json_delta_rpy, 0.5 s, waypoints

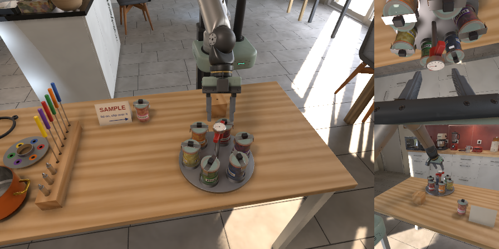R 687 -157 204, 57 -10 -82, 18 98 0, 56. Base. Camera 1168 -326 667, -71 10 -70, 15 99 -2

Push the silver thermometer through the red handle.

{"arm": {"position": {"x": -66.4, "y": 15.8, "z": 46.3}, "rotation": {"roll": 0.1, "pitch": 0.1, "yaw": 0.0}}, "base": {"forward": 0.0, "left": -0.2, "turn_left": 0.0}}
